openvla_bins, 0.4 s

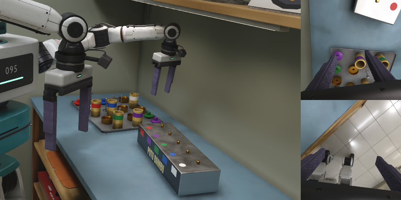R -199 85 946, -9 95 29, -38 24 -89, 128. L 43 -40 1662, -18 91 37, -72 13 -68, 70. Base. Camera 637, 9 -95 -29

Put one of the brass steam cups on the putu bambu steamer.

128 128 128 128 128 128 255 108 123 201 135 170 149 140 128 128 128
